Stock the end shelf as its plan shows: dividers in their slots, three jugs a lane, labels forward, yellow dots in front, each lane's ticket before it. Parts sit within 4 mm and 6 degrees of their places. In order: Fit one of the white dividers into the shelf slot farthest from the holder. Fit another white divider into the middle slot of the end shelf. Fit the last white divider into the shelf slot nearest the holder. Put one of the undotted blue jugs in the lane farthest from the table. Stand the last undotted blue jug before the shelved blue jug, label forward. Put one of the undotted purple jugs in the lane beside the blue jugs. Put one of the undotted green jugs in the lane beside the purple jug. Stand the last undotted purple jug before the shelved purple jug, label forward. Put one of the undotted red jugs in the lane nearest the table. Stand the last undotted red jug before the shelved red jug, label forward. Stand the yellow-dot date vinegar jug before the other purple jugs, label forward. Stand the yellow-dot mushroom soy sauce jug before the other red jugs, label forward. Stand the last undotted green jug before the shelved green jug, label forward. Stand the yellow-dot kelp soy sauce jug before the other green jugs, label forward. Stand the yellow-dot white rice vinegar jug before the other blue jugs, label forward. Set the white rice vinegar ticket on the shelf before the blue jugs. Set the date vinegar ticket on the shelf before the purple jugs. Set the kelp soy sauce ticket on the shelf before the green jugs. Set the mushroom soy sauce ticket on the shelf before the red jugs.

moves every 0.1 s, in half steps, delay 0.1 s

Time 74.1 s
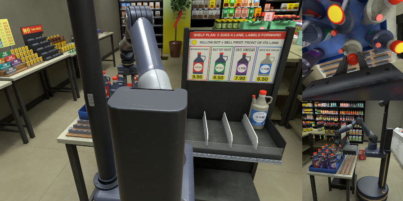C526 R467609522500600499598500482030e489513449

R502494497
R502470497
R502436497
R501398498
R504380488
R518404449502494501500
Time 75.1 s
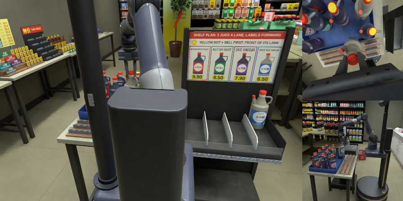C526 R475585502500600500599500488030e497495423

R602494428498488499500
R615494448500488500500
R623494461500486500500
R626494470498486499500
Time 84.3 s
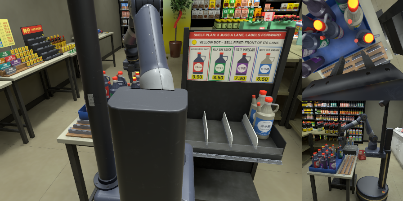C526 R472599515507599515592499460052e491502434

R379498533504518501500
R382500533504516501500
R380500532503516500500
R387500529503514500500
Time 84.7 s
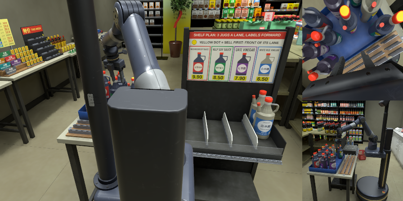C526 R445599522510598516586499449052e477512443

R402500525503512500500
R422498522502508501500
R441498516502506501500
R464498509
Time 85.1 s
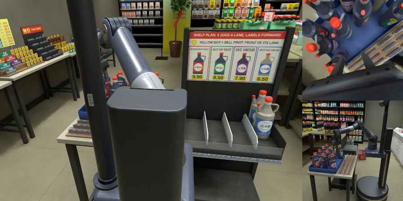C526 R427599527512598516582499443052e466525449

hold
hold
hold
R501498498
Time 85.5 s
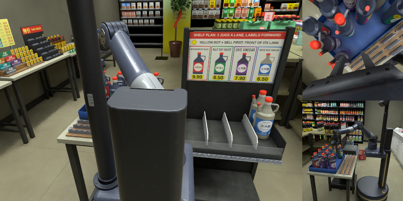C526 R425599528512598516582500442052e465526449

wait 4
R506498499
R507498498
hold
hold
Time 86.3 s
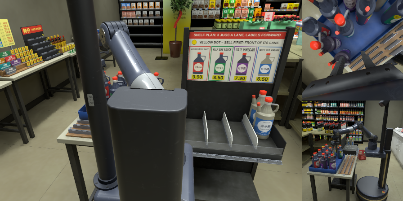C526 R425599528512598516582500443052e465526449

hold
B500506500
B500520500
B499535499
B499543499
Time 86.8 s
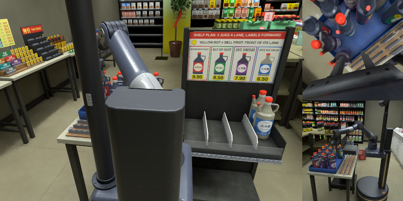C526 R421599528511598516582500442052e457526450

B499540499
B500528500
B500511500
hold
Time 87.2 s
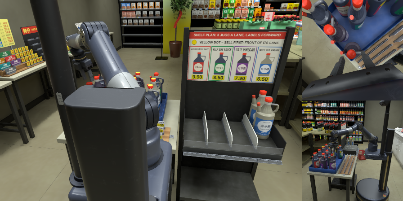C526 R405599531512598516582499442052e445525452

hold
R498498499
hold
hold
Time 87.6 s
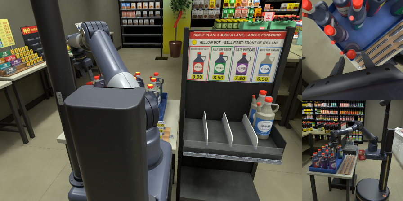C526 R406599531512598516582500442052e446526452

hold
hold
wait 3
R499518502
R499538504
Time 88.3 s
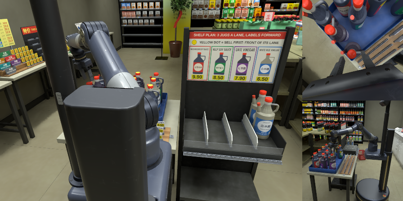C526 R406600531512598516582500442052e445526453

R501546506
R504538505
R503522502
hold
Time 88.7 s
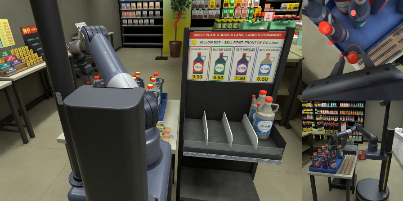C526 R406609533512598516582500442052e444530455

hold
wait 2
R502498497502500501460
R502498497502500501460
R501496498500500500460
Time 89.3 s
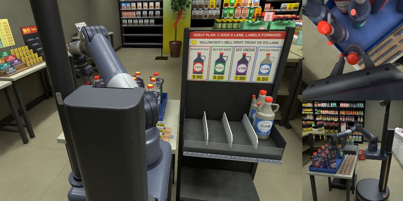C526 R406609533511598516582500442047e445529455

R501498498500500500460
R501498498500500500466
hold
R502494497
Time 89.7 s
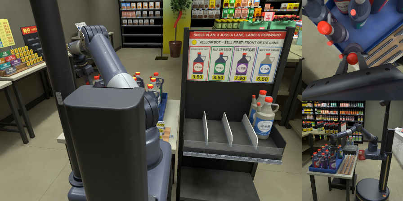C526 R406609533512598516582500442029e444530455

R501470498
R503436500
R504396498
R514376491502498501500
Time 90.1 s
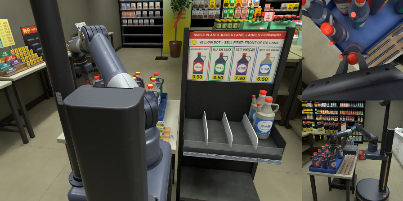C526 R406601533512598515582499442029e446527453

R548404471502496501500
R585450451502494501500
R609478436501492498500
R613488434500490500500
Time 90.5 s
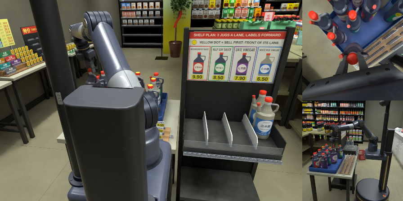C526 R419585526510598517584501445029e457509442

R613492434498490499500
R613492434498490499500
R610492437498490499500
R611492435498490499500
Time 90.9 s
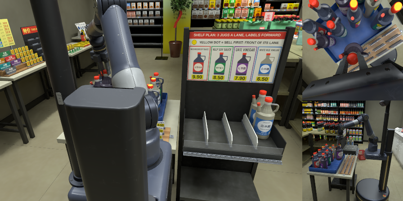C526 R443585512509598518588501452029e471496427

R613492434498488499500
R613492434500488500500
R611492435500488500500
R612492438498488499500
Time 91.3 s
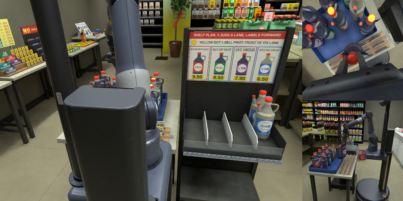C526 R467585498507598519592501460029e482490411

R612494441498488499500
R614494445501488498500
R620494451501486498500
R621494459498486499500
